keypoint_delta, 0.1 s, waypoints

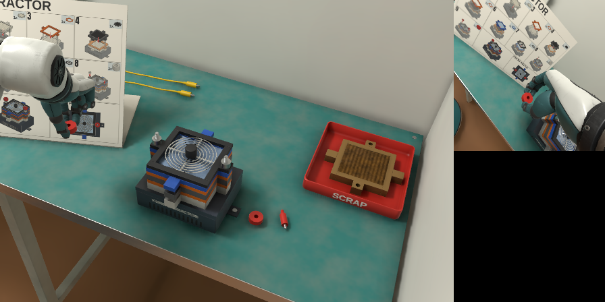R -255 573 659, 1 100 1, 1 -1 100, 19, tips 15 30 124, 24 64 125, 5 65 125, -10 43 56, -22 42 51. Base. Camera 733, 4 69 73, 100 -6 0

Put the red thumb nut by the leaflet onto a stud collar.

R497472479502500515493501486t502517494i499490497m500491496r500499501l501500501 B500500500
